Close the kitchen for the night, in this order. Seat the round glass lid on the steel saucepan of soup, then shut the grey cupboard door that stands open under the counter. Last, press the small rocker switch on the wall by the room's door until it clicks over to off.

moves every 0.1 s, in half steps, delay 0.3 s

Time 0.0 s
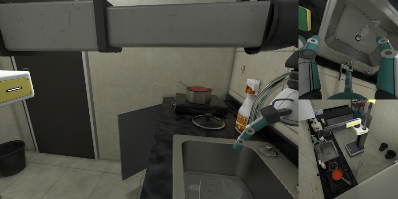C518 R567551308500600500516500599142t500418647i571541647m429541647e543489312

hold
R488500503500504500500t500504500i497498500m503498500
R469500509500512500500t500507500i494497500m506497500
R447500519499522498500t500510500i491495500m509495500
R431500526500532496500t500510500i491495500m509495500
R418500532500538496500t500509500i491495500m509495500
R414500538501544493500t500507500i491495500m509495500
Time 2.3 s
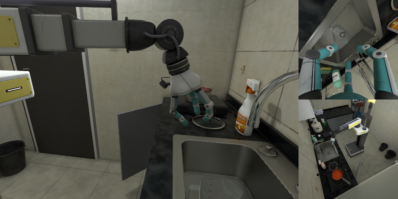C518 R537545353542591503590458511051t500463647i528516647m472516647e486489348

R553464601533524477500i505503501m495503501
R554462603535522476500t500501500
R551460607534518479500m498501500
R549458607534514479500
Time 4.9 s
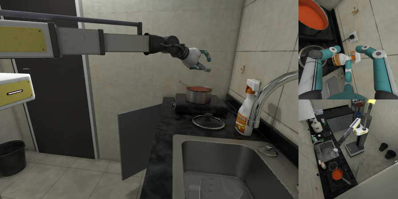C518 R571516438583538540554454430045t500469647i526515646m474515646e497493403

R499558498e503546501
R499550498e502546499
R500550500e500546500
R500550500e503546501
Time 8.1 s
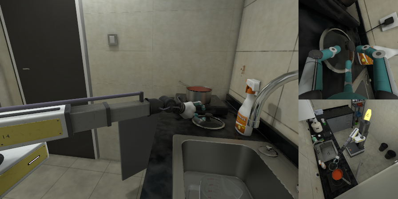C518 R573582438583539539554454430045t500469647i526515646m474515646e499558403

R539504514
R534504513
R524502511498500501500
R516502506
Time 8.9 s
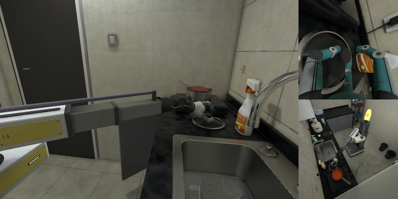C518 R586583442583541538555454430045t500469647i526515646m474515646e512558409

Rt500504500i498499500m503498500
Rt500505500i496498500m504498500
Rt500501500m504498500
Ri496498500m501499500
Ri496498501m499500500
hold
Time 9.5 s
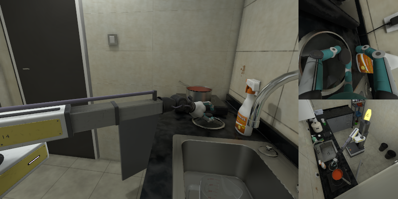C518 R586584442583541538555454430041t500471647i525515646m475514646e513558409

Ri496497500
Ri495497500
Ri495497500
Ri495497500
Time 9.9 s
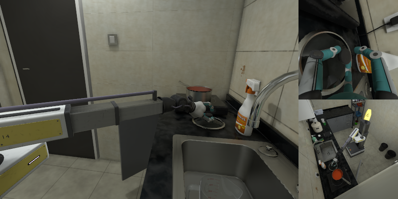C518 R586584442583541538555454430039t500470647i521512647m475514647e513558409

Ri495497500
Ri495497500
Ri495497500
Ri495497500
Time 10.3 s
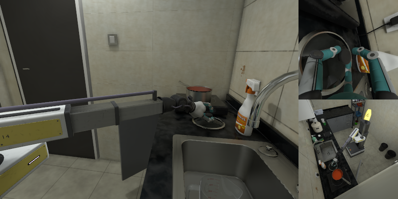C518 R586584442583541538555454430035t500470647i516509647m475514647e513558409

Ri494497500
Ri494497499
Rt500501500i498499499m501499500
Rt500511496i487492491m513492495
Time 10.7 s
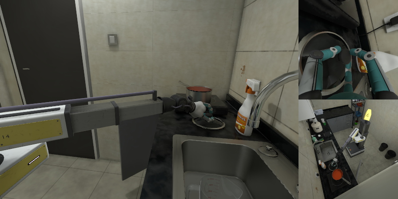C518 R586584442583541538555454430031t500470647i510506647m475514647e513558409

Rt500519492i478487482m523487488
Rt500523490i473484477m528484484
hold
Rt500522490i475486480m527486485
hold
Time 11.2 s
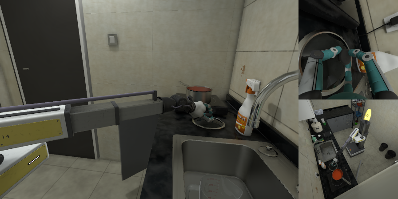C518 R586584442583541538555454430025t500472646i507504646m477513646e513558409

hold
R500498500
R500490500e500490500
R500478500501500502500e502476499
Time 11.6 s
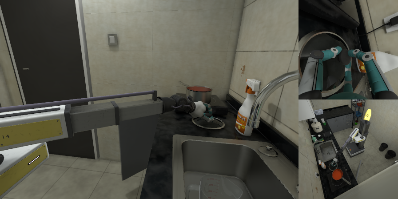C518 R586583442583541538555454430024t500473646i506503646m477512646e513558409

R500462500e502462499
R499452498t500524489i473484477m531485482e499456498
R497442499t500527487i470482473m534483478e497454497
R497438499t500529484i467481468m537481474e495454498
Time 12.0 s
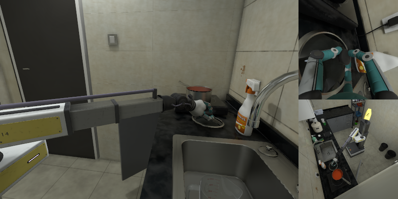C518 R586580442583541538555454430023t500474646i506504646m477512646e513556409

R498442501e497454499
R500446500i467480468e500454500
R500448500t500528485e500454500
R500446500e499454498
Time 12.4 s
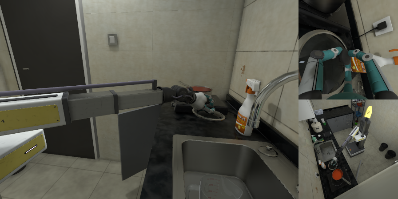C518 R586569442583539539554454430022t500475645i506504646m478512646e512546408

R500448500e500454500
R499446498e499454498
R499446498e499454498
R497448499t500527486m537482474e500454500
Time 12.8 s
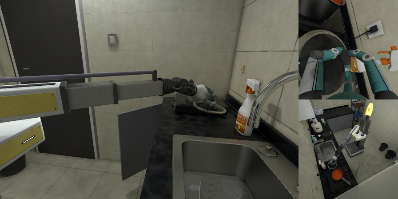C518 R586559443583539539554454430022t500475645i506504646m477512646e512536409

R498448501e500454500
R500448500e500454500
R500452500e502454499
R500462500e503456501
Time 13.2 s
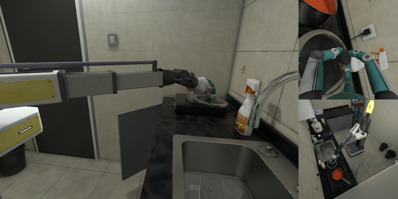C518 R586549442583539539554454430022t500475645i506504646m478512645e512526408

R500474500m538483474e503470501
R499488498
hold
hold
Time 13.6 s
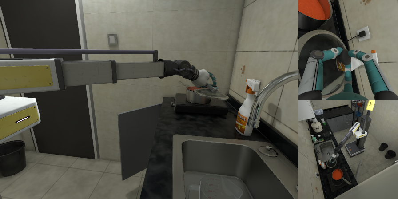C518 R586541443583541538555454430022t500475645i506504646m478512645e512516409

hold
hold
R502494510501498497500
R504488520502498495500
R507484536503496492500
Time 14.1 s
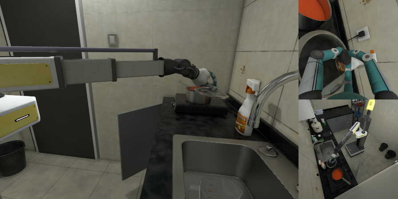C518 R586540442583541538555454430022t500475645i506504646m478513645e513515409

R507478547502496490500
R510472563505494487500
R509468577504492485500
R508470588504490485500
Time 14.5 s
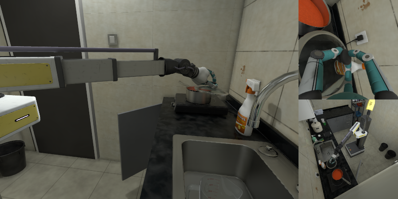C518 R587538448583537541555453430022t500475645i506504646m478513645e513515411

R505474592503490488500
R500484594503490492500
R495492594503490497500
R491496594502490499500i467480468m538483473
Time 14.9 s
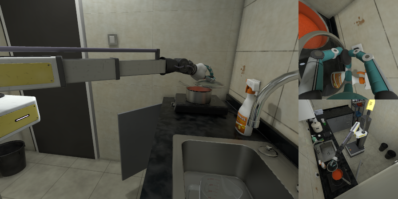C518 R589531465584527547554450432022t500475645i506504646m479513645e515515422

R490498587500492500500
R490500576500492500500
R491500560500494500500
R492498543500496500500m536483475
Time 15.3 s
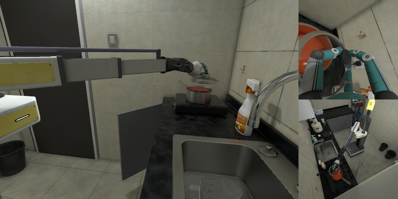C518 R588530485581525553557449435022t500475645i507504646m479513645e517515437

R494498527500496500500
R497498512
hold
hold
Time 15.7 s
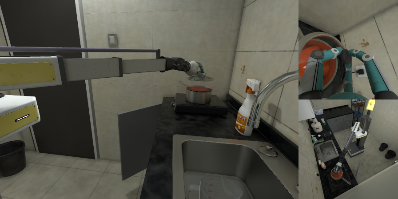C518 R587530497579525555559449437022t500475645i507504646m480514645e517515448

hold
R502496499502500499500i465481467
R502494499504502498500
R502490499506502499500
R501488502508502499500
R501488502
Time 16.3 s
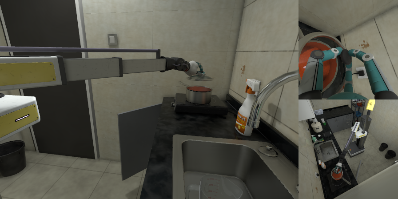C518 R586530498579524556560449438022t500475645i507504646m480514645e517515449

R501490502505500498500
hold
hold
hold
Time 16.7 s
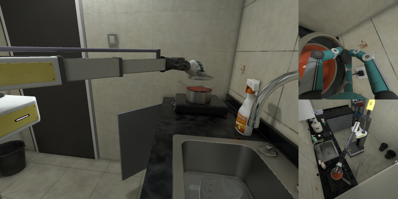C518 R587528498580521556559452435022t500475645i507504646m480514645e517515449

R499504498
R499516498e500518500
R499532498i465481466m535482475e500534500
R500548500e500542500
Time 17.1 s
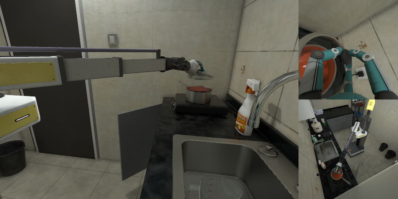C518 R587527498580520557558452434022t500475645i507504646m480514645e517515449

R500556500e501546502
R500558500e501546502
R497554499e500546500
R497548499e500546500
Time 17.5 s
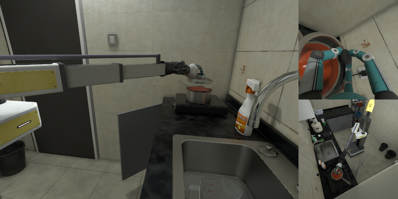C518 R587535498580520557559452434022t500475645i507504646m480514645e517521449

R499536498t501526486i464481465e497544499
R500518500
hold
Rt501526487i465481467
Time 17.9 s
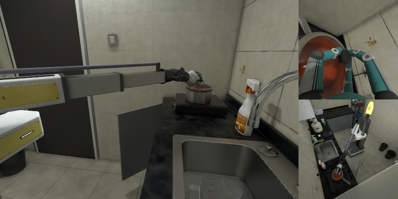C518 R587545498580521557559452435022t500475645i507504646m479514645e517531449

hold
Rt501526487i465480465
hold
R500502500
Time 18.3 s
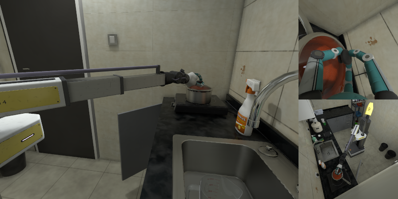C518 R587546498580520557558452434022t500476645i507505646m479514645e517534449

R500504500
R500504500t501526487i465481467
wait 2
R500504500t501517492i475487481m525487486
Rt500504499i493496497m506497498
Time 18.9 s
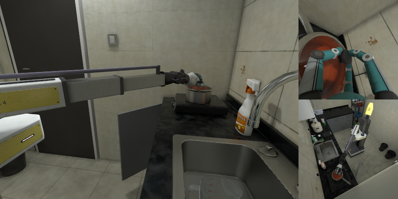C518 R587547498580520557558452434022t500476645i507505646m480514645e517534449

R500502500t500499500i500499500m500500501
Ri500500499m499500500
R501500502t500499500
R501498502499500498500t500499500i500500499m499500499
R501496502t500496500i502501499m497501499
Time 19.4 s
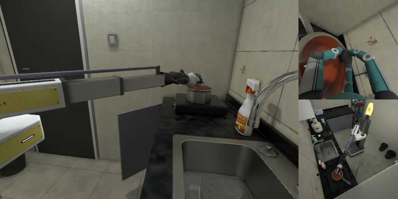C518 R587547498580519557558452434026t500474645i509506648m478515646e517535449

R501496502499500498500t500490500i508504499m492503500
Rt500488501i514507500m488505501
R499496498t500491501i515508500m489505501
R490498491t500496501i514507501m493503501
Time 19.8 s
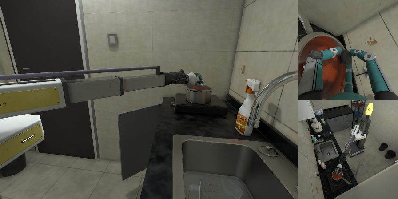C518 R587546498580518557558451434030t500472645i510507646m476516645e517535449

R478498484499500498500t500500501i510506501m496501501
R459496470501500497500t500502500i506503500m500499500
R441494460503500497500i503502500m501499500
R423496453t500503500m502499500
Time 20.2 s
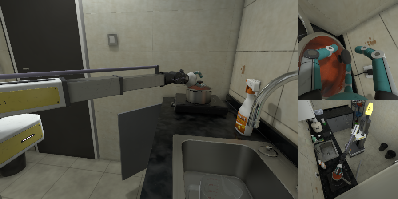C518 R586546497580519557558451435056t500462646i526515647m465521646e516534449

R408498455m503499500
R397504473500500500500m503498500
R391512495497502503500m503498500
R392522517495506509500
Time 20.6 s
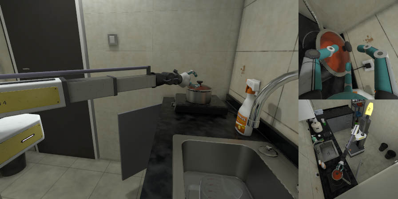C518 R572545489581517557557451434057t500464646i530517647m466520646e505534441

R394526527492510512500
R400530535491516515500
R403534538491518515500
R405538542490520517500
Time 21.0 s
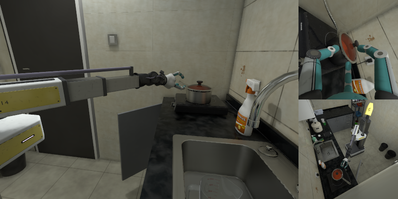C518 R550548488581521554557451434054t500465646i530517647m469518646e483535438

R405542543491522519500
R407542547492524521500
R408542549493526523500
R409544551493526523500
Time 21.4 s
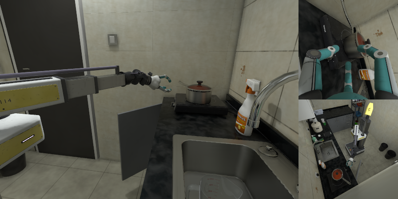C518 R529556496585534541553453429054t500465646i530517647m469518646e463535450

R409542551493528523500
R409540551494528522500
R407536552496528521500
R405532552498526520500
